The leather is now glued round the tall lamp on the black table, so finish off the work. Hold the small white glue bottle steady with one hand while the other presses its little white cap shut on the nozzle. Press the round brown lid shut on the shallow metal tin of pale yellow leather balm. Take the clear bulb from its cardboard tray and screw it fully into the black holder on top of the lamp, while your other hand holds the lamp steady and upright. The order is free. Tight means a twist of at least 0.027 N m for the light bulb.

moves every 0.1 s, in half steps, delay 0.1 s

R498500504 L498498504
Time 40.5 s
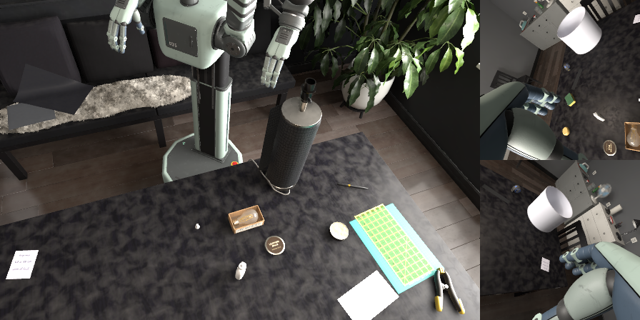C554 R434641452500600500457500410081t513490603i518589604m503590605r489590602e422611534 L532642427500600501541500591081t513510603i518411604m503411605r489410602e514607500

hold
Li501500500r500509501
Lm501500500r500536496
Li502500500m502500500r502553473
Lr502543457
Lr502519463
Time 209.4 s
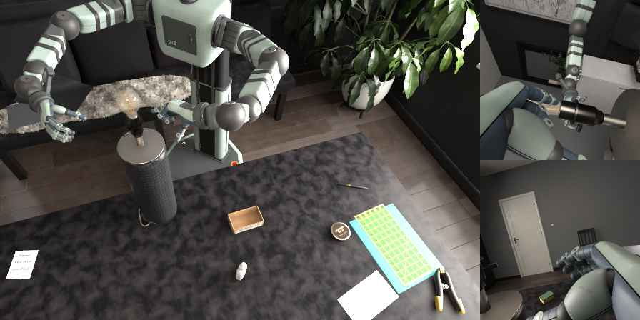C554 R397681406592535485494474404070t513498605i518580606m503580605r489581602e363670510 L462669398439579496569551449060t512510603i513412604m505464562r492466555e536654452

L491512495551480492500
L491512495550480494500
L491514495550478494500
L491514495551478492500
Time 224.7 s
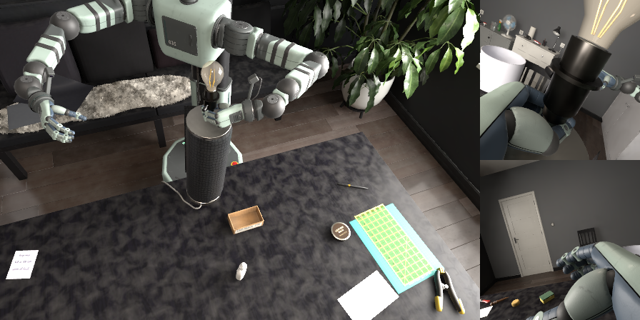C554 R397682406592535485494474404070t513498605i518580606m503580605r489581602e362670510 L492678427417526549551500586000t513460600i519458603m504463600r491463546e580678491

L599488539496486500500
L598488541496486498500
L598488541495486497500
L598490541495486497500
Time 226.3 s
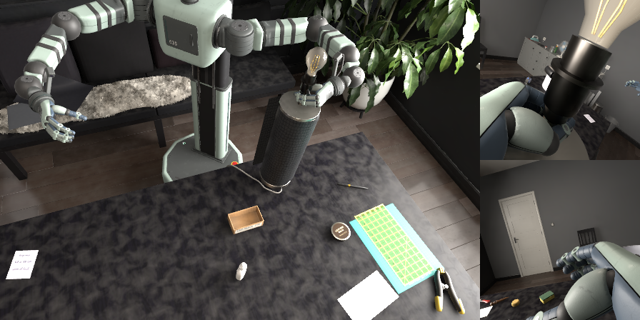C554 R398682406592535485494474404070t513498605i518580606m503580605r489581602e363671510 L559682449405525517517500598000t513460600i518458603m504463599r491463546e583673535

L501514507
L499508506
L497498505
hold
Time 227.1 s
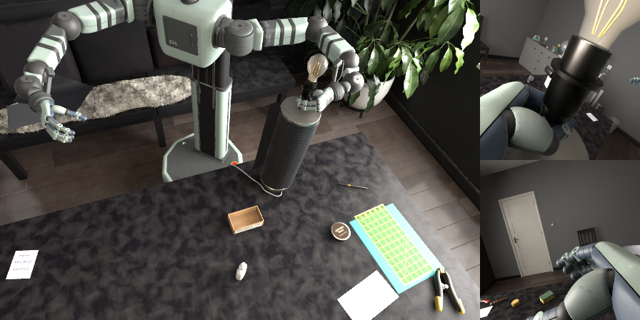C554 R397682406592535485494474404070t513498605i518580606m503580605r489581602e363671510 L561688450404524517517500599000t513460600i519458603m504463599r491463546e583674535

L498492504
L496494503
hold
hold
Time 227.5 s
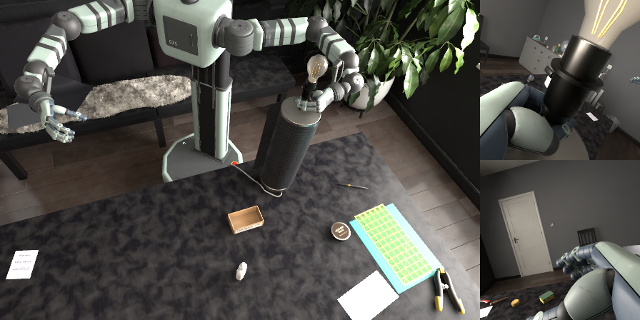C554 R397682406592535485494474404070t513498605i518580606m503580605r489581602e363671510 L561688449404524517517500599000t513460600i519458603m504463599r491463546e584674534

L499488506496498495500
hold
hold
L497486505
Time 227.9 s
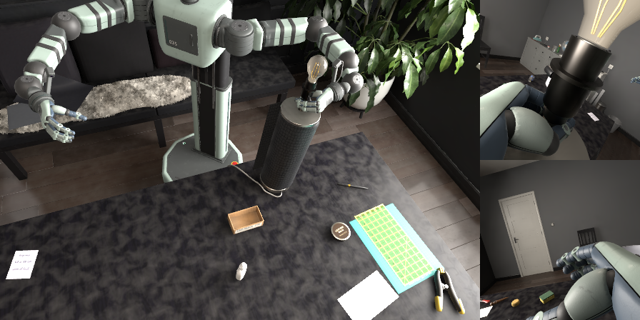C554 R397682406592535485494474404070t513498605i518580606m503580605r489581602e363671510 L561688450405525516516500599000t513460600i519458603m504463599r491463546e583674535

L498484504497500496500
L497484505498500495500
L499486506
L499486506496500494500
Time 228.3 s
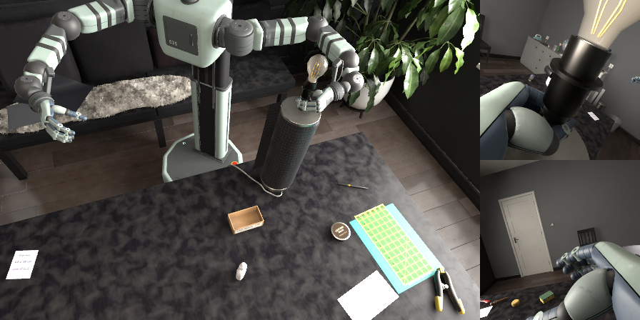C554 R397682406592535485494474404070t513498605i518580606m503580605r489581602e363671510 L561688449405526516517499599000t513460600i519458603m504463599r491463546e583673535

L500488504496500494500
L499488506497500492500
L499490506
L499490506498500495500
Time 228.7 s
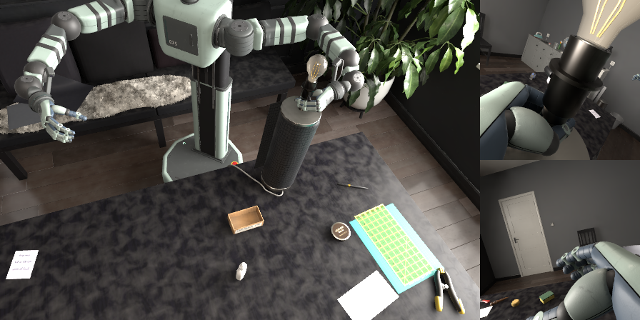C554 R397682406592535485494474404070t513498605i518580606m503580605r489581602e363671510 L561688450406528517517497599000t513460600i519458603m504463599r491463546e583671535

L498492504498500495500
hold
hold
hold
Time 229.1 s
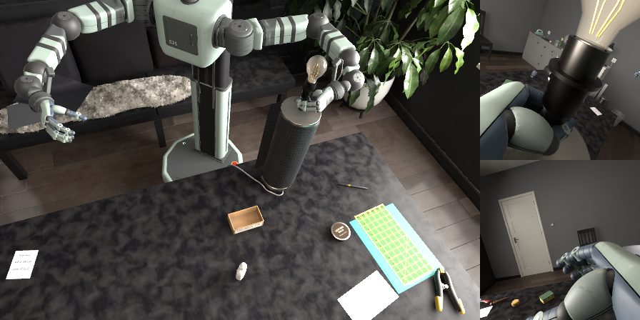C554 R397682406592535485494474404070t513498605i518580606m503580605r489581602e363671510 L561688449406529517517496598000t513460600i519458603m504463599r491463546e583670534

hold
hold
hold
hold
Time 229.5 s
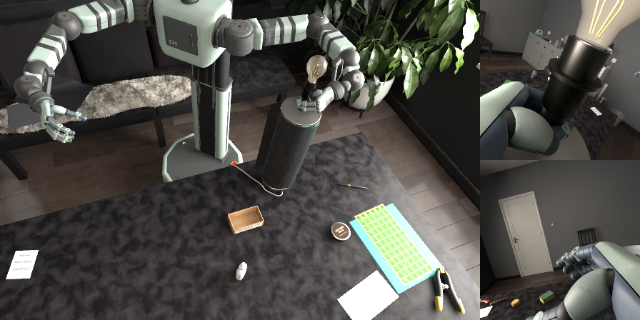C554 R397682406592535485494474404070t513498605i518580606m503580605r489581602e363671510 L561688449406529517517496598000t513460600i519458603m504463599r491463547e583670534

hold
hold
hold
hold
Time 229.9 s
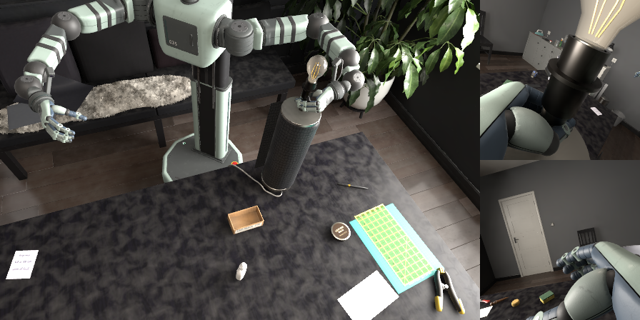C554 R397682406592535485494474404070t513498605i518580606m503580605r489581602e363671510 L561688449406529517517497599000t513460600i519458603m504463599r491463547e583670534

L499492506
L499496506
L497496505
L495498504
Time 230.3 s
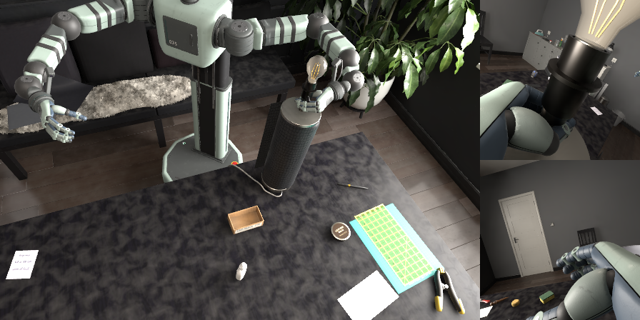C554 R397681406592535485494474404070t513498605i518580606m503580605r489581602e363671510 L561689450406529517517497599000t513460600i519458603m504463599r491463547e583670534

L492500503
L489500499
L489502499
L489502499
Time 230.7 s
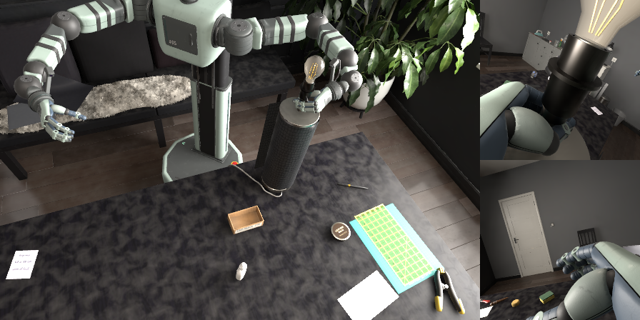C554 R397682406593535485494474404070t513498605i518580606m503580605r489581602e363671510 L559689449406530517517497598000t513460599i519458603m504463599r491463546e584671534

L491502500
L493502501
hold
L500502504500498500500m499513491
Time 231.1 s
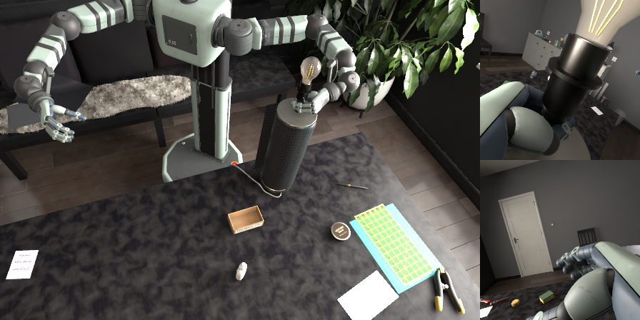C554 R397682406593535485494474404070t513498605i518580606m503580605r489581602e363671510 L557689448406531517517498598000t514460599i519458603m504464599r491463546e584672534

hold
hold
hold
hold
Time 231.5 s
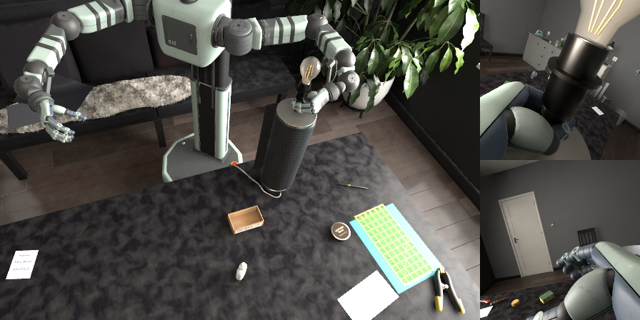C554 R397682406593535485494474404070t513498605i518580606m503580605r489581602e363671510 L557689448407531517517498599000t514460599i519458603m504464599r491463546e584672534

hold
hold
hold
hold
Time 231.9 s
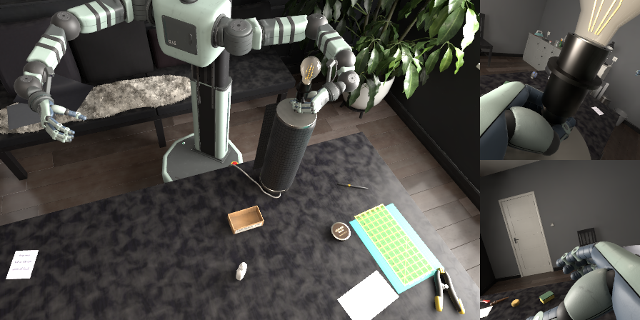C554 R397682406593535485494474404070t513498605i518580606m503580605r489581602e363671510 L557689448407531517517498599000t514459599i519458603m504464599r491463546e584672534

hold
hold
hold
hold
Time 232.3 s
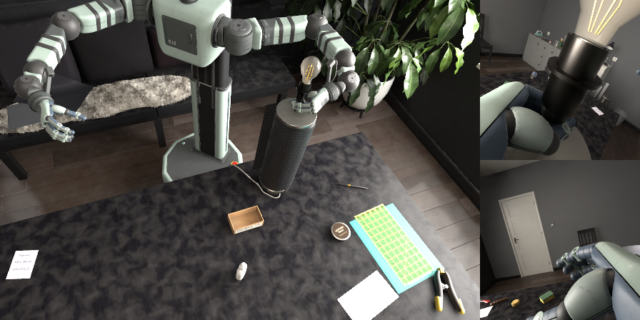C554 R397682406593535485494474404070t513498605i518580606m503580605r489581602e363671510 L557689448407531517517498599000t514459599i519458603m504464599r491463546e584672534

hold
hold
hold
hold
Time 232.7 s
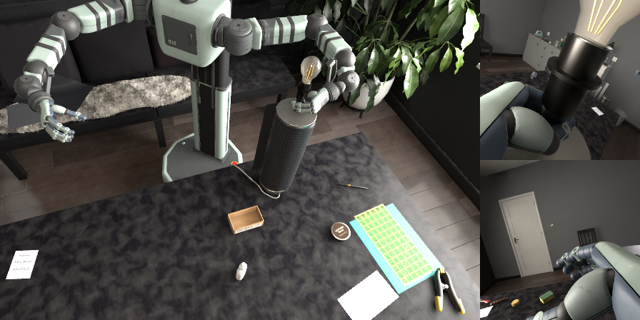C554 R397682406593535485494474404070t513498605i518580606m503580605r489581602e363671510 L557689448407531517517498599000t514459599i519458603m504464599r491463547e584672534

hold
hold
hold
hold
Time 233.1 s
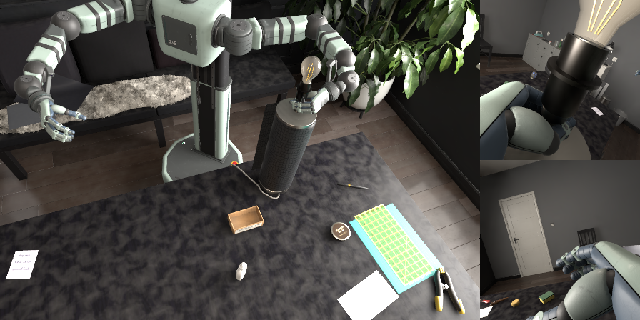C554 R397682406593535485494474404070t513498605i518580606m503580605r489581602e363671510 L557689448407531517517498599000t514459599i519458603m504464599r491463547e584672534

Lt507464469i494524485
hold
hold
hold
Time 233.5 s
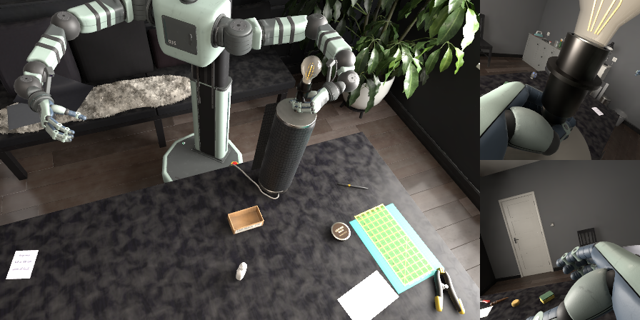C554 R397681406593535485494474404070t513498605i518580606m503580605r489581602e363671510 L557689448406531517517498599000t514459599i519458603m504464599r491463547e584672534

hold
hold
hold
hold
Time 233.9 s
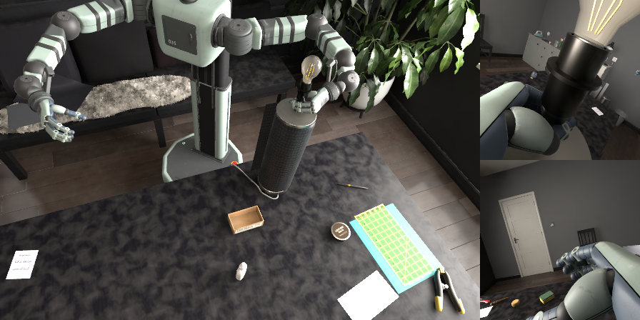C554 R397681406593535485494474404070t513498605i518580606m503580605r489581602e363671510 L557689448407531517517498599000t514459599i519458603m504464599r491463547e584672534

hold
hold
hold
hold
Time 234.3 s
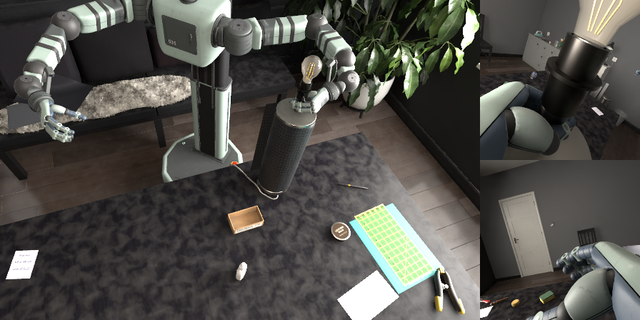C554 R397681406593535485494474404070t513498605i518580606m503580605r489581602e363671510 L557689448407531517517498599000t514459599i519458603m504464599r491463547e584672534

hold
hold
hold
hold
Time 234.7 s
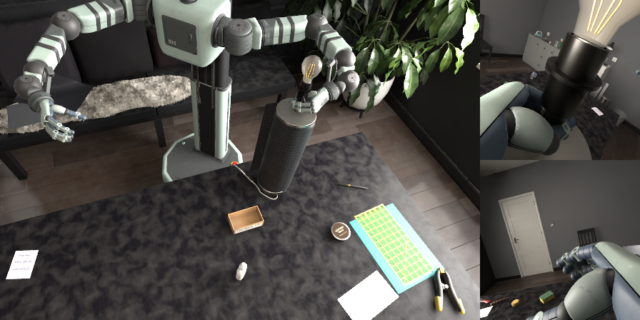C554 R397681406593535485494474404070t513498605i518580606m503580605r489581602e363671510 L557689448407531517517498599000t514459599i519458603m504464599r491463547e584672534

Li494524484m499512492
hold
L501512503505500503500t504474482i496517490m499508495
L499512502t501493497i499504498m500502499
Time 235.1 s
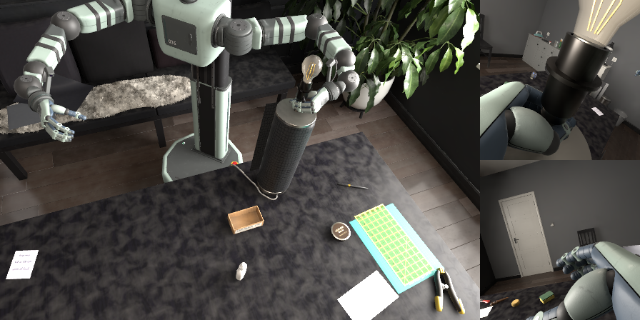C554 R397681406593535485494474404070t513498605i518580606m503580605r489581602e363671510 L557689448406531517517498599000t514459599i519458603m504464599r491463547e584672534

L498512499t500501500i500499500m499500500
L499510497m500500499
L499508497i500501499m500500499
L498506499t500501500i500501499m500500499
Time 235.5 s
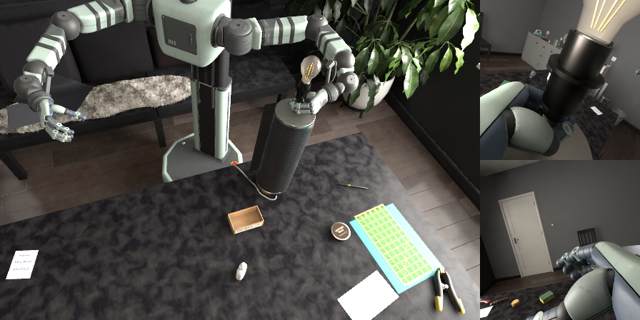C554 R397682406593535485494474404070t513498605i518580606m503580605r489581602e363671510 L556690447406531517517497598000t514461600i520455604m504461600r491463546e584672533

L496504503502498501500t499505501i500497500m500496501r500500501
Lt499514503i501492500m500486503r500502503
L500502504t498520504i501488501m500478504r500502507
Lt499519504i501485501m500475503r500502508
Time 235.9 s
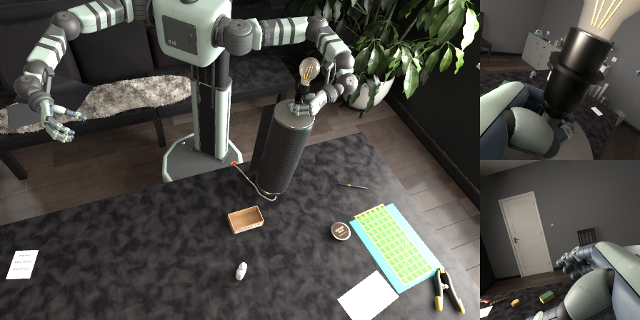C554 R397681406592535485494474404070t513498605i518580606m503580605r489581602e363671510 L555690447406530517517497598000t514465600i520451604m505455601r491464548e584673533

Lt500516502i500484500m500478501
Lt500514501i499483499m500489501
Lt500513501i497484499m500492501
Lt500513500i496484498m501493500
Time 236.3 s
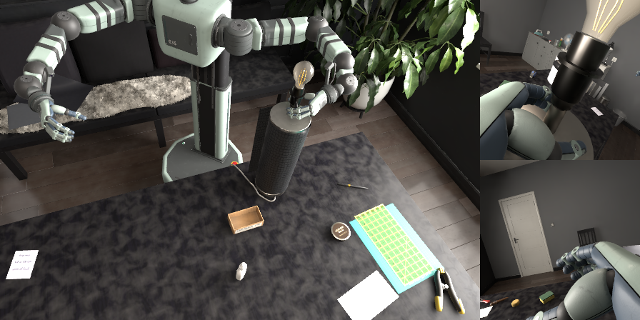C554 R397681406592535485494474404070t513498605i518580606m503580605r489581602e363671510 L555690446406530517517497598047t513487604i521429605m505427605r491466555e584673533

Li498493500m501493499
Lt500504500i501502501
Li502506502m500501500
Li501507501m499504500
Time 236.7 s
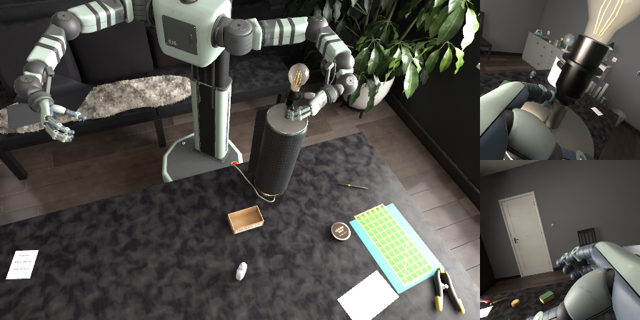C554 R397681406592535485494474404070t513498605i518580606m503580605r489581602e363671510 L555690446406530517517497599071t513500605i519416604m506415604r491466556e584673533

Li501507501m499505500
Li500507501m499505501
Li500507501m500505501
Lm500505501
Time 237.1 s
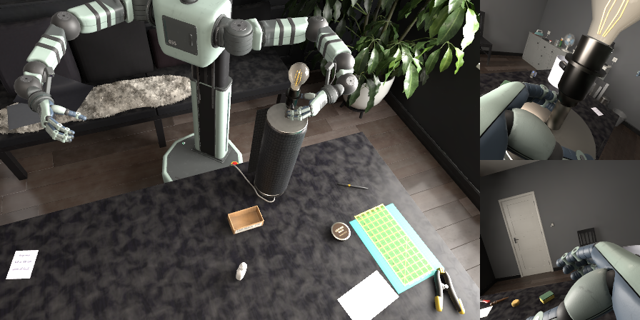C554 R397681406593535485494474404070t513498605i518580606m503580605r489581602e363671510 L555690446406530517517497599067t513499605i520420605m505419605r491466556e584673533

Li500506501m500505500
hold
hold
hold
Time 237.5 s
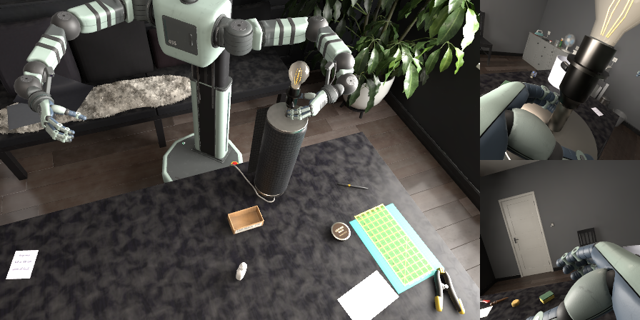C554 R397681406592535485494474404070t513498605i518580606m503580605r489581602e363671510 L555690446406530517517497599064t513499605i520423606m505422605r491466556e584673533

hold
Li499503500
hold
Li499502500
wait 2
Li500502500
hold
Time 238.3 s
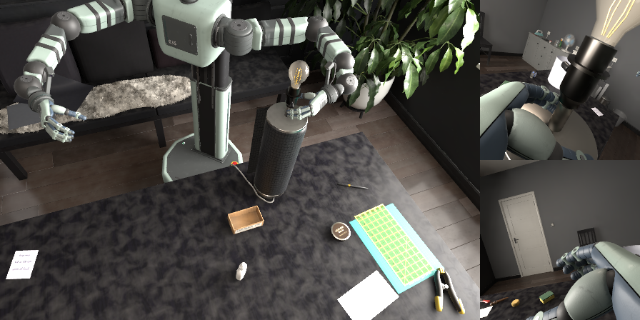C554 R397681406592535485494474404070t513498605i518580606m503580605r489581602e363671510 L555690446406530517517497599065t513499605i520423605m505422605r491466556e584673533

Lm499503500
Li499501500
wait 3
Lm500503500
hold
hold
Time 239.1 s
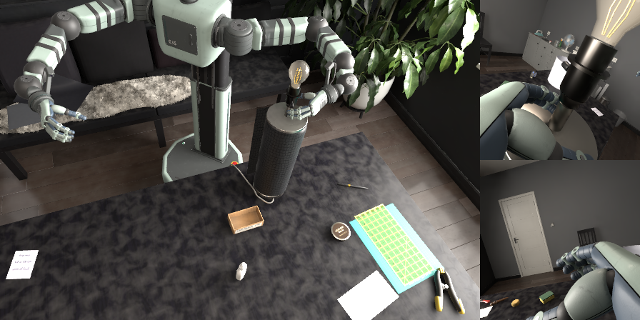C554 R397681406592535485494474404070t513498605i518580606m503580605r489581602e363671510 L555690446406530517517497599065t513499605i520422605m505422605r491466556e584673533

hold
hold
Li500501501
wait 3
Li500502500m500504500
hold
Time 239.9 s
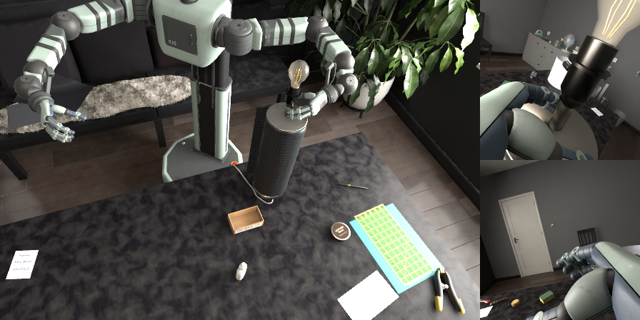C554 R397681406592535485494474404070t513498605i518580606m503580605r489581602e363671510 L555690446406530517517497599065t513499605i520422606m505421605r491466556e584673533

Li500501499
Li500501499
hold
hold
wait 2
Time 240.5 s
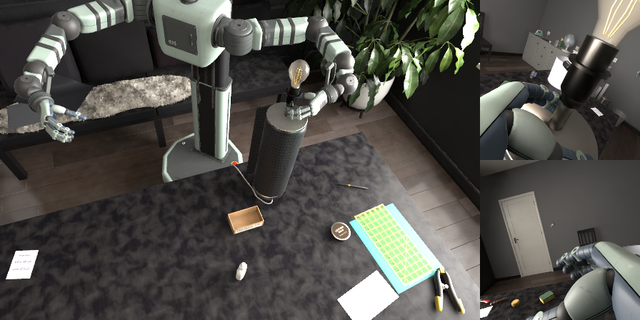C554 R397681406592535485494474404070t513498605i518580606m503580605r489581602e363671510 L555690446406530517517497599065t513499605i520422605m506422605r491466556e584673533

hold
Li500501501m499504500
hold
L497502501
L496500495
L493500492
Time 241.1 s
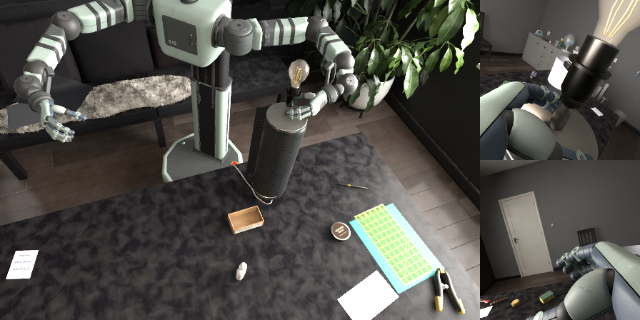C554 R397681406592535485494474404070t513498605i518580606m503580605r489581602e363671510 L555690446406530517517497599065t513499605i520422606m505422605r491466556e584673532

L492500489
L491500486
L491500486
L491498486m501504500
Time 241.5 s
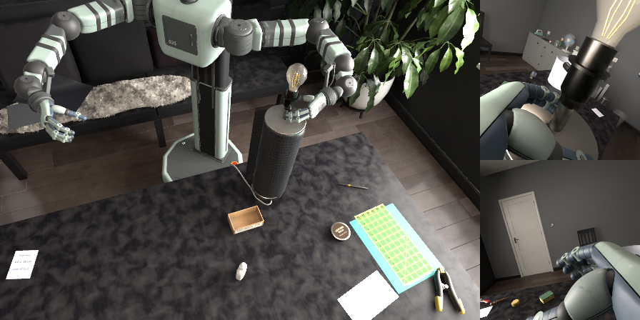C554 R397682406592535485494474404070t513498605i518580606m503580605r489581602e363671510 L554690443406530517517497599065t513499605i520422606m504422605r491466556e584674530

L489498486
L489498483
L487500482
L488500480i500500499m500499500
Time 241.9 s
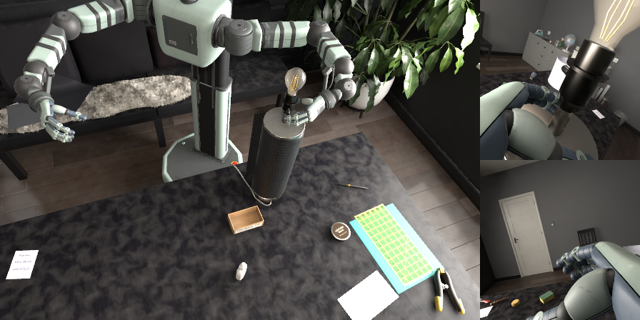C554 R397681406592535485494474404070t513498605i518580606m503580605r489581602e363671510 L552690439406530517517497599063t513499605i520423606m505425605r491466556e585674526

L490498479i500499500m500497500
L493498487i500499500
Lm500498500
hold
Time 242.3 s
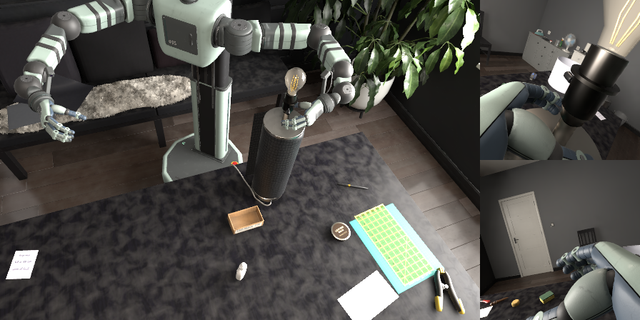C554 R397682406592535485494474404070t513498605i518580606m503580605r489581602e363671510 L550690434406530517517496599065t513499605i520422606m505423605r491466556e585675522

hold
hold
hold
L500500500
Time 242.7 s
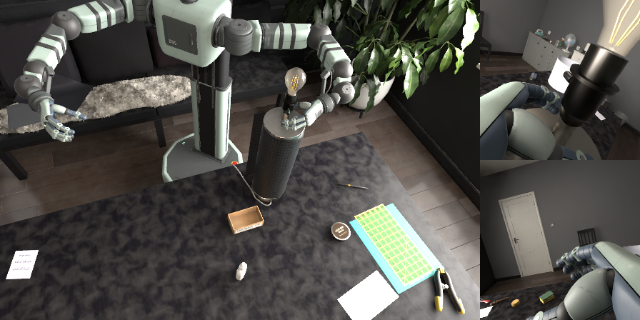C554 R397681407592535485494474404070t513498605i518580606m503580605r489581602e363671510 L550690435406530517517496599065t513499605i520422606m505422605r491466556e585675522

L502502501
hold
hold
L498498504
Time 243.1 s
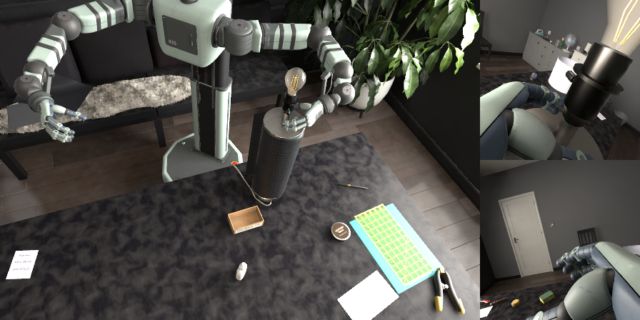C554 R397681406592535485494474404070t513498605i518580606m503580605r489581602e363671510 L550690434406530517517496599065t513499605i520422606m505422605r491466556e585675522

hold
L496498503500502500500t500498500i500502500m500503500
L493498505499508502500t500495500i500505500m500505500
L486496509497516505500t500492500m500505500
L484498510497520505500t500497500i500504500m500505500
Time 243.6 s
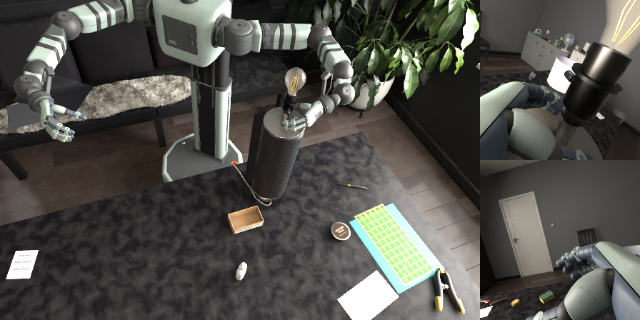C554 R397681406592535485494474404070t513498605i518580606m503580605r489581602e363671510 L550690434406530519519497598060t513498605i520424606m505425605r491466556e585674521

L484498510497520505500t500497500i500504500m500505500
L486498509498516504500t500497500i500504500
L492498507498510504500i500503500
L495498506t500492499i500504499m500505499r500500499
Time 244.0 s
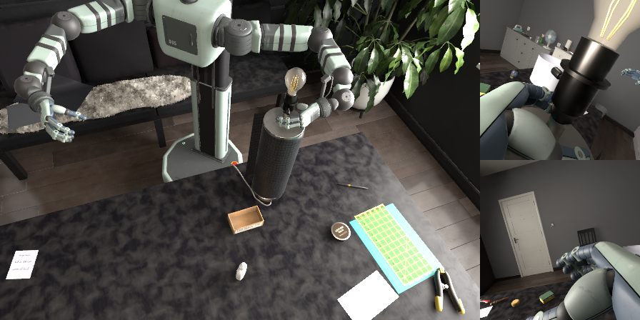C554 R397681406592535485494474404070t513498605i518580606m503580605r489581602e363671510 L547690436409526531532499595050t513492605i520429606m505431605r491466556e585674517

Lt500501500i500501500m500500499r501500500
Lt500501500m500499500
Lt500502500
Lt500497500i500503500m500503501
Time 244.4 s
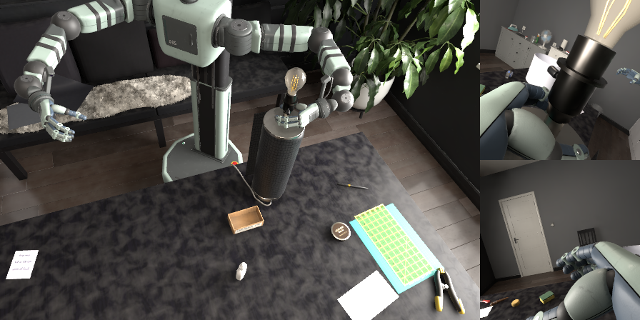C554 R397681406592535485494474404070t513498605i518580606m503580605r489581602e363671510 L546690437409526533534500594046t513490605i520431605m505432605r492466555e585674516

Lt500495500i500505500m500505500r499500500
Lt500495500i500505500m500505500
Lt500495500i500505500m500505500
Lt500496500i500505500m500505500
Lt500496500i500505500m500505500
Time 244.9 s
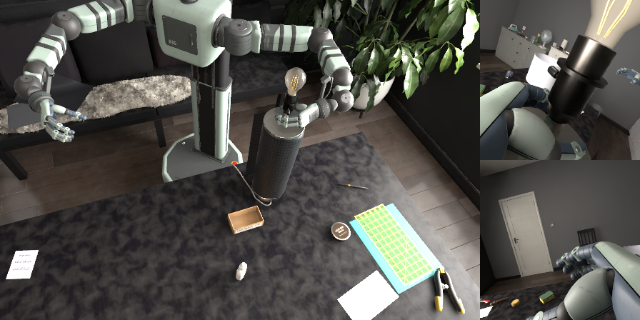C554 R397681406592535485494474404070t513498605i518580606m503580605r489581602e363671510 L546690436409526533534500594035t513485605i520437605m505437605r491466555e585674516

Lt500496500i500506500m500505500
Lt500496500i500506500m500505500
Lt500495500i500506500m500505500
Lt500495500i500506500m500505500
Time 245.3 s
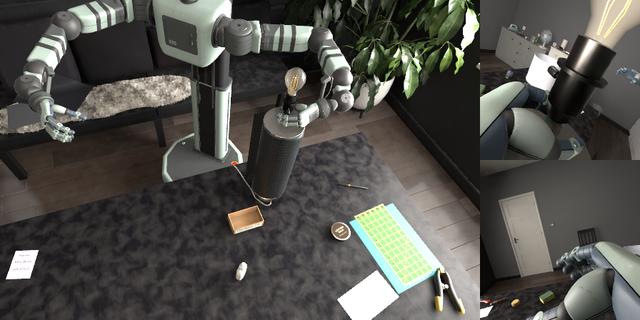C554 R397681406592535485494474404070t513498605i518580606m503580605r489581602e363671510 L546690436409526533534500594022t513480605i520445606m505445605r491466555e585674516

Lt500495500i500506500m500505500
Lt500495500i500506500m500505500
Lt500495500i500506500m500505500
Lt500495500i500501500m500505500
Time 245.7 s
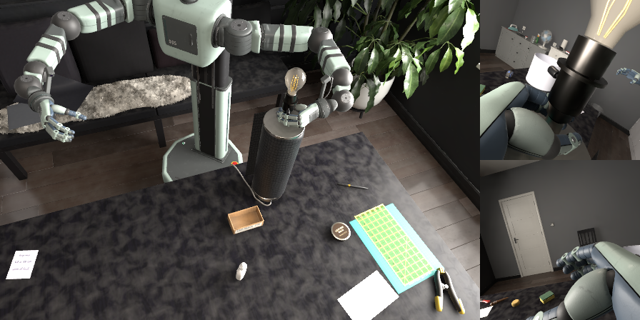C554 R397681406592535485494474404070t513498605i518580606m503580605r489581602e363671510 L546690436409526532534500594011t513475605i520451606m505450605r491466555e585674516

Lt500495500m500506500
Lt499494500m500505500
L500496504t499494500
Li500502499
